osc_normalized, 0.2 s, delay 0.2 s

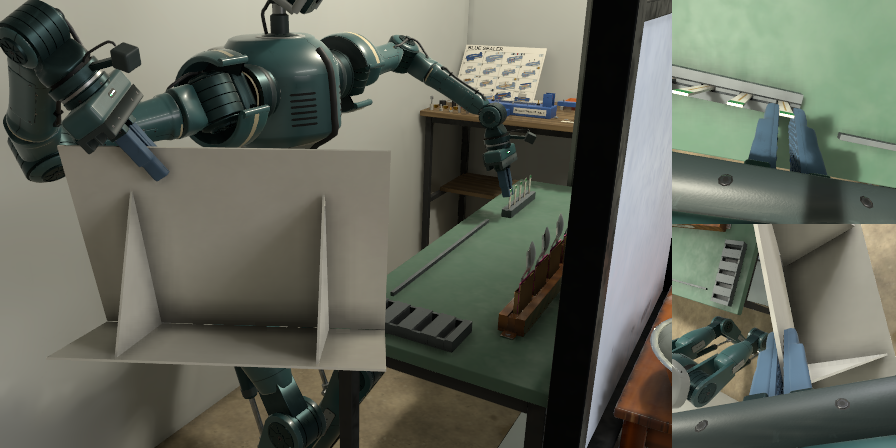R 259 -557 392, 37 46 -81, 48 -84 -26, 3. L 331 577 66, 27 1 -96, 0 -100 0, 11. Base. Camera 915 -1136 623, -52 78 -34, 84 55 -1

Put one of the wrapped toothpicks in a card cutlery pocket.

[0.000, 0.000, 0.000, 0.000, 0.000, 0.000, 1.00, 0.023, -0.071, 0.138, 0.000, 0.000, 0.000, 0.84, 0.000, 0.000, 0.000]
